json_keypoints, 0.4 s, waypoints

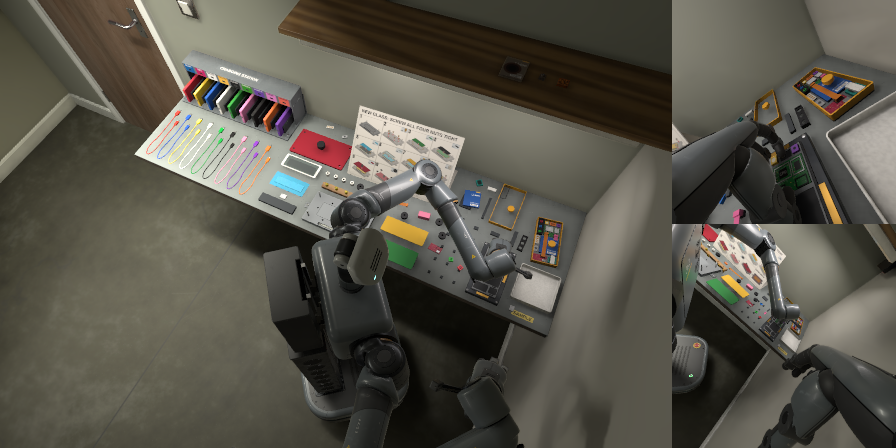R 276 -317 1179, -4 -24 -97, 65 73 -21, 96, tips 17 -13 122, 29 106 123, 6 107 125, -18 107 121. L 568 105 826, 0 0 -100, -50 -86 0, 25, tips 17 -18 108, 27 -75 109, 6 -44 68, -13 -41 61. Base. Camera 14 -427 2304, 2 48 -88, 98 -20 -8
{"right": {"points": [281.2, -288.6, 1295.7, 238.4, -359.6, 1191.3, 314.4, -275.3, 1167.3], "thumb": [16.9, -12.7, 121.9], "index": [29.1, 106.0, 123.5], "middle": [5.6, 107.0, 124.6], "ring": [-18.0, 106.8, 121.1]}, "left": {"points": [568.5, 104.9, 945.7, 556.7, 85.9, 825.7, 579.2, 124.4, 825.7], "thumb": [17.0, -18.1, 107.8], "index": [26.5, -74.7, 108.9], "middle": [5.6, -43.7, 67.9], "ring": [-13.3, -41.3, 60.8]}, "base": [0.0, 0.0, 0.000]}

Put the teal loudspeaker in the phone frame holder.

{"right": {"points": [281.3, -287.4, 1295.9, 238.3, -358.1, 1191.4, 315.1, -274.4, 1167.6], "thumb": [16.8, -12.7, 121.9], "index": [29.1, 105.9, 123.5]}, "left": {"points": [588.1, 153.4, 964.6, 566.3, 152.2, 845.1, 590.4, 179.8, 846.1], "thumb": [17.0, -23.6, 107.8], "index": [25.5, -69.7, 108.9], "middle": [5.6, -44.1, 75.4], "ring": [-13.4, -40.1, 66.9]}, "base": [0.0, 0.0, -0.001]}
